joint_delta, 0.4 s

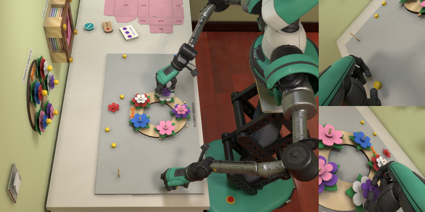R joints 58 49 -84 115 31 -56 54, 441 -78 55, 1 1 -100, 91 42 1, 4, tips 17 32 106, 19 59 107, 6 44 68, -10 42 60, -21 40 54. L joints 62 87 -95 109 57 -22 27, 414 377 30, 0 0 -100, -97 25 0, 16, tips 17 -25 106, 17 -68 108, 7 -44 74, -10 -41 66, -21 -39 59. Torso joints 329. Base. Camera 521 1194 1491, -3 -64 -77, -100 1 2

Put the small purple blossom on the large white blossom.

R480490501485466511526499t501500500i500498500m500500502r500499502l500500502 L500499500498502500498501t500500500i500500500m500500500r500500500l500500500 B500500500
